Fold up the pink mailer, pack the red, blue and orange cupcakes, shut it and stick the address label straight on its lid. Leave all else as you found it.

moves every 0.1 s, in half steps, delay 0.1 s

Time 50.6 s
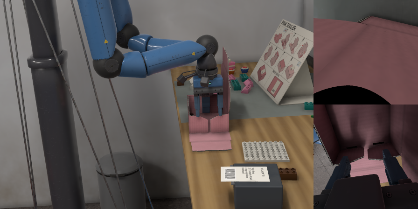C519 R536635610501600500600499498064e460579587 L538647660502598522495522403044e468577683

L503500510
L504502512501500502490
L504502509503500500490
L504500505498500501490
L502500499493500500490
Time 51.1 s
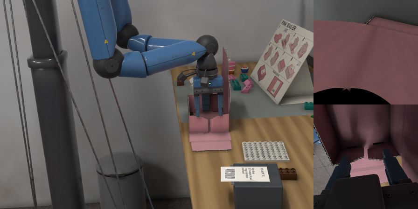C519 R536635609501600500600499498064e460579587 L539646662501598520495520402025e467577684

L502500496488500501490
L504500495487500502490
L504500495488502501491
L502502496491502501493
L503500498491500501493
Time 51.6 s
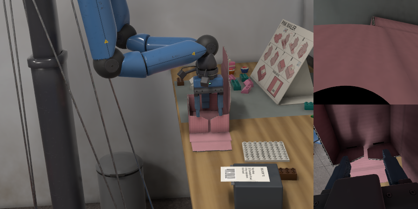C519 R536635609501600500600499498064e460579587 L538646662501600507495507400014e465578686

L503500498490500503493
L503500498494500502494
hold
hold
hold
hold
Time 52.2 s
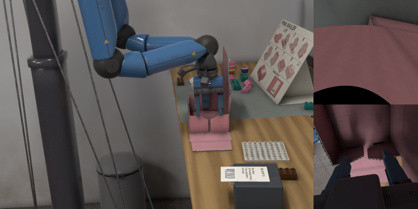C519 R536635609501600500600499498064e460579587 L538646661500600501495501400013e464578687

hold
L503508500498502501504
L500514500
L498518501
L498522501
L496528501
L496530501
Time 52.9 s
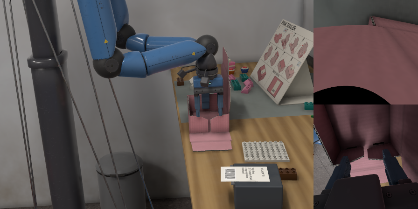C519 R536635610501600500600499498064e460579587 L538646661501600500495500400013e464578687

L496530501500500503504
L496528501500500503504
hold
hold
hold
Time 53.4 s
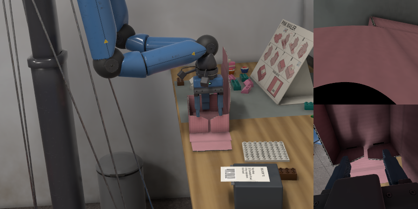C519 R536635610501600500600499498064e460579587 L538647661501600500495500400014e464578687

hold
R492496496 L500518500
R483476487502504503460 L502514499
R486470471509522509460 L503512498
R487476455516544515460
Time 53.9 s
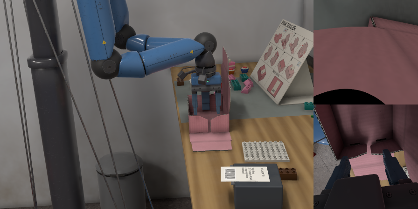C519 R534631607499600502600501494065e458579586 L539648661501600500495500400013e464578687

R491488447520556520460
R494496445521562522460
R499500444521562522470
R500500443521562522500
R502500442522562521500
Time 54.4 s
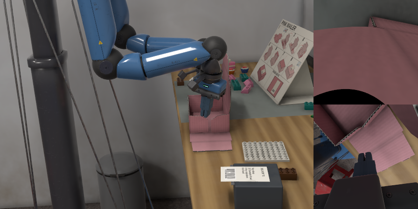C519 R532629593488596525580524445000e459579584 L539648661501600500495500400013e464578687

R502500442522562521500
R503500443521564522500 L501512502496500501500
R506500444520562520500 L501512502491500501500
R508502443520562520500 L502512503490500503500
R507506448520560520500 L502512503487500502500
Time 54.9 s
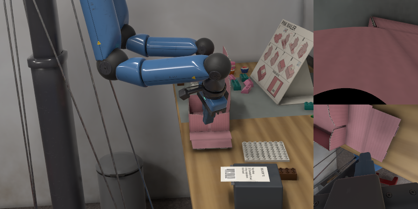C519 R532628576494586551529551419000e463578580 L539648661500600496495496400013e464578688

R507526463516548515500 L501512504487500502500
R506548481511534512500 L500512503487500502500
R505552496505516506500 L500512503488500501500
R504544505501504502500 L500512503491500501500
R502526506
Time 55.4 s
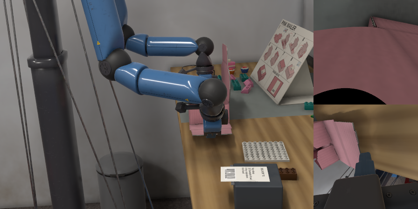C519 R533638570503579562496562422000e465578576 L539647662500599484495484401013e462578689

hold
hold
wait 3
R504502502
R506502501
hold
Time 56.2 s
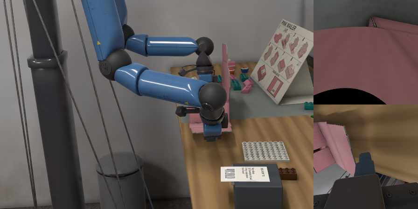C519 R533640570503579562496562421000e465578576 L539647662500599483495483402013e462578689

hold
hold
R503510518
R505518534
R505502531 L498512501504502502500
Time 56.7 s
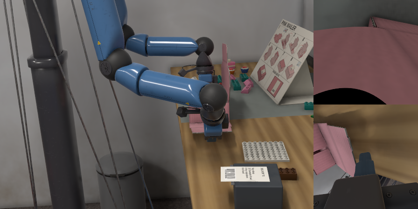C519 R534641573503579562496562421000e465578576 L539647662500599483495483402013e462578689

R504480522500502500540 L498512501508502501500
R502470520500502500540 L500512500513500501500
R502472523500500500540 L499512498516500501500
R502478523500500500540 L499512498518500501500
R503482525500500500527 L498512497517500500500
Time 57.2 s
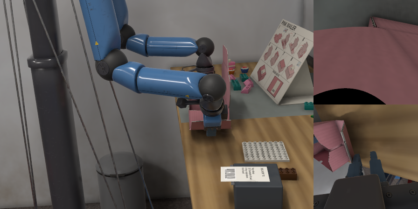C519 R534636579504579561496561421026e462579579 L539647661500600493495493400013e463578688

R504478526 L499512498510500500500
R504472529503500500500 L499512498
R503476535507500500500
R502488540512500499500
R504498546514500499500
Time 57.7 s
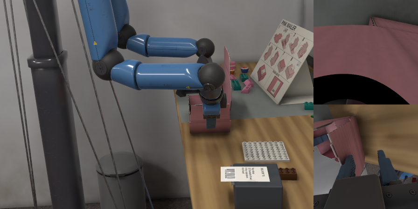C519 R535629588504577564496564423046e460579581 L539648661501600500495500400013e464578687

R506504552514500499500
R505510551513500501500
R505514544510500500500
R504518539509500499500
R503518535507500500500
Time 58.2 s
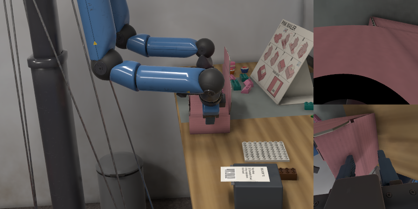C519 R536631600504569572496572431046e458579582 L539648661501600500495500400013e464578687

R503516535
R504512536497500500500
R504508536490500500500
R504504532484500502500
R502506523475500503500
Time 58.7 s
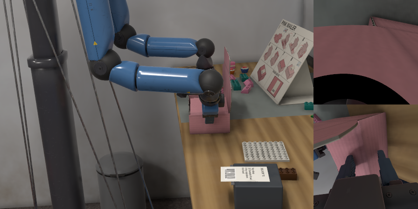C519 R536634610504571571496571429046e457579583 L539648661501600500495500400013e464578687

R502508513470500502500
R502510506467500502500
R502510503464500501497
R502512503462500503500
R502512503462500503500
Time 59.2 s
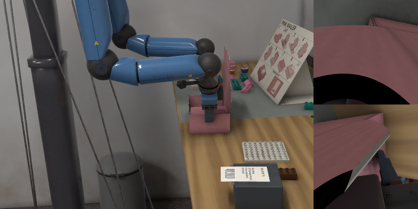C519 R536636612503589546495546411046e455579585 L539648661501600500495500400013e464578687

R501516502464500501500
R501520502465500503500
R503522500467500502500
R503524500468500501500
R502528499468500504500
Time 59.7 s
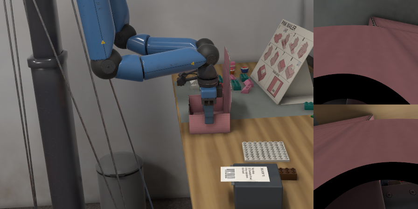C519 R536641613501599511495511401043e459579586 L539648661501600500495500400013e464578687

R502528496468500504500
R501526492468500501500
R500526490470500502500
R500520490475500503500
R503512493481500501500
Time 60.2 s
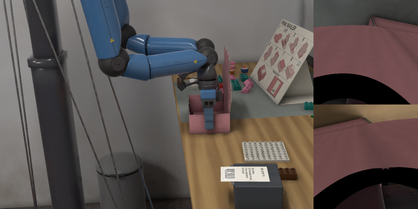C519 R536646610499599484495484401044e463578589 L539648661501600500495500400013e464578687

hold
R501504502497502500500
hold
hold
R500502497498500501490
R501498494498500501490
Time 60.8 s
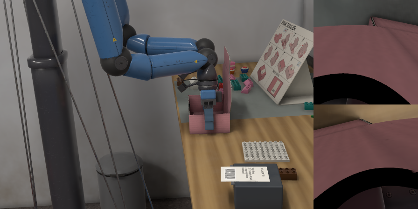C519 R536647610499598478494478403044e465578590 L539648661501600500495500400013e464578687

R501498492500500500490
R500500490500500500490
R501500492497500502490
R501500492497500502490
R500500497503500500490
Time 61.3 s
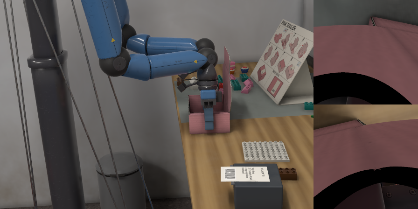C519 R536646608499598480495480402028e464578590 L539648661501600500495500400013e464578687

R501498502507500500490
R502498506510500500490
R502498506512500499491
R504500505510500500492
R504500505510500500493 L499512498501500502500
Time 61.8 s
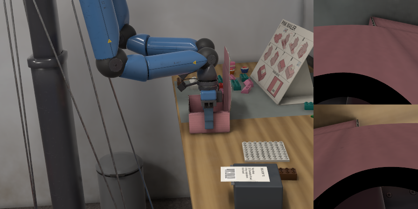C519 R536646608500600490495490401015e461579588 L539648661501600499495500400013e464578687

R502500503510500500493
R502500503509500499493
hold
R501498502503500500500
hold
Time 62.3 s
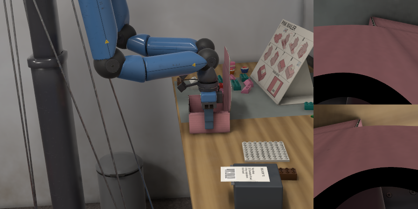C519 R536646609500600499495499400012e460579587 L539648661501600500495500400013e464578687

hold
R501506502503500500504
R500514500
R498518501
R497522500
R496526501
